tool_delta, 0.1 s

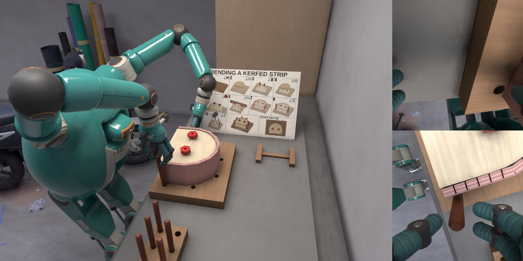R -156 558 727, 2 100 10, 88 3 -47, 31, tips 0 -24 145, 12 24 146, -12 23 146. L -56 675 1049, -34 92 -19, -14 -26 -96, 110, tips 0 65 145, 12 -63 146, -12 -63 146. Base. Camera 739, -3 53 85, 100 6 0

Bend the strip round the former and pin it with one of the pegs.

R499499500500500500491t500505500i500495500m500495500 L500504500500500501513t500513496i500500500m500500501 B500500500
